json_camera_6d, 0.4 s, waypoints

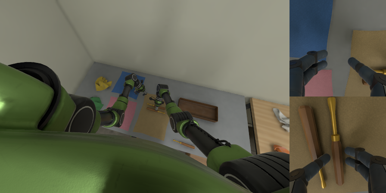R 120 91 1016, 1 40 91, 30 -87 38, 28, tips 0 -23 145, 12 22 146, -12 22 146. L -40 -25 1025, 0 41 91, 95 28 -12, 39, tips 0 29 146, 12 -28 147, -12 -27 146. Base. Head 18 66. Camera 1792, 0 -41 -91
{"right": {"position": [0.120, 0.091, 1.016], "rotation": [-0.953, -0.274, 0.128, 0.302, -0.873, 0.383], "gripper": 0.028, "thumb": [0.000, -0.023, 0.145], "index": [0.012, 0.022, 0.146], "middle": [-0.012, 0.022, 0.146]}, "left": {"position": [-0.040, -0.025, 1.025], "rotation": [0.305, -0.866, 0.396, 0.952, 0.278, -0.124], "gripper": 0.039, "thumb": [0.000, 0.029, 0.146], "index": [0.012, -0.028, 0.147], "middle": [-0.012, -0.027, 0.146]}, "base": [0.000, 0.000, 0.000], "head": [0.310, 1.145]}

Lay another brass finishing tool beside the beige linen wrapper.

{"right": {"position": [0.147, 0.101, 0.976], "rotation": [-0.935, -0.321, 0.148, 0.352, -0.886, 0.302], "gripper": 0.027, "thumb": [0.000, -0.023, 0.145], "index": [0.012, 0.022, 0.146], "middle": [-0.012, 0.021, 0.146]}, "left": {"position": [-0.040, -0.025, 1.024], "rotation": [0.305, -0.867, 0.395, 0.952, 0.279, -0.124], "gripper": 0.040, "thumb": [0.000, 0.029, 0.146], "index": [0.012, -0.028, 0.146], "middle": [-0.012, -0.027, 0.146]}, "base": [0.000, 0.000, 0.000], "head": [0.310, 1.145]}
